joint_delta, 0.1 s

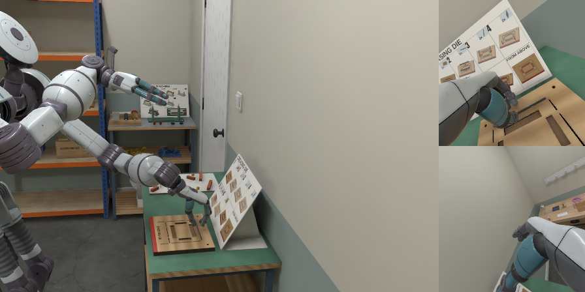R joints 104 54 -60 129 -147 102 -36, 702 -213 1435, 83 35 -43, 40 -92 2, 119, tips 21 -14 152, 30 130 154, 6 130 155. L joints 66 4 -54 73 4 -84 63, 846 -85 876, 5 3 -100, -96 -27 -6, 13, tips 22 -41 154, 34 -74 155, 9 -74 154. Torso joints 521. Base. Camera 956 -1736 1729, -2 95 -30, 100 3 3

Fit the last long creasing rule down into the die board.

R500499499500499501500500t500500500 L496533506551517477492500t500500499i500501500m500500500 B500500500
